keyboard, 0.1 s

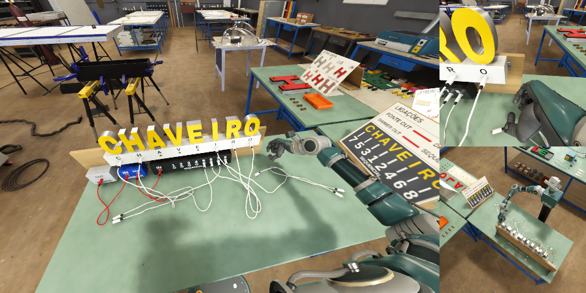R 232 542 469, -56 83 -5, 4 8 100, 10, tips 17 29 106, 18 65 108, 6 43 74, -10 40 66, -21 39 59. Base. Head -11 46. Camera 667, 0 72 70, 100 0 0

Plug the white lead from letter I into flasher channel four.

> d2 f7 i1 q4
